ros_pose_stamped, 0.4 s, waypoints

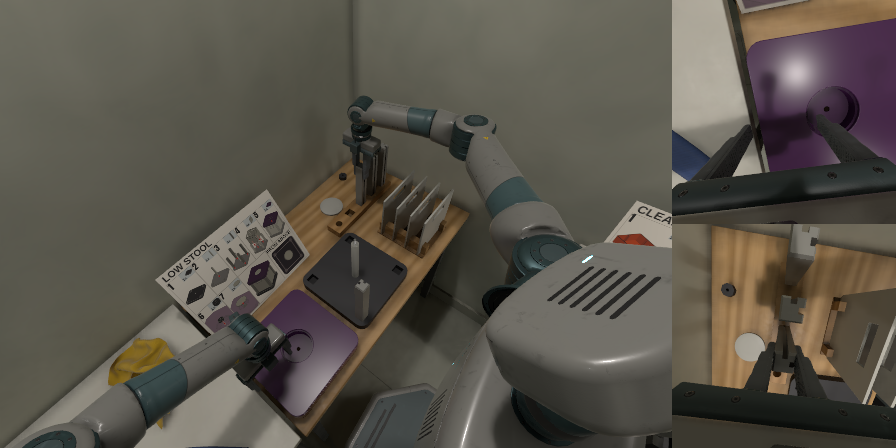R 656 -591 193, -1 0 -100, -100 8 0, 30. L 501 100 95, 0 0 -100, -8 -100 0, 109. Base. Camera 186 161 1018, 39 -48 -79, -81 -58 -5
right_pose: {position: {x: 0.6556, y: -0.5906, z: 0.1930}, orientation: {x: 0.680, y: -0.733, z: -0.001, w: 0.002}}
right_gripper: {position: 0.0297}
left_pose: {position: {x: 0.5006, y: 0.0998, z: 0.0949}, orientation: {x: -0.999, y: 0.038, z: 0.001, w: 0.001}}
left_gripper: {position: 0.1090}
base: {forward: 0.0000, left: 0.0000, turn_left: 0.000}

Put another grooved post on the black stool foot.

right_pose: {position: {x: 0.6547, y: -0.5882, z: 0.2340}, orientation: {x: 0.670, y: -0.742, z: -0.003, w: 0.003}}
right_gripper: {position: 0.0197}
left_pose: {position: {x: 0.5008, y: 0.0997, z: 0.0948}, orientation: {x: -0.999, y: 0.038, z: 0.001, w: 0.001}}
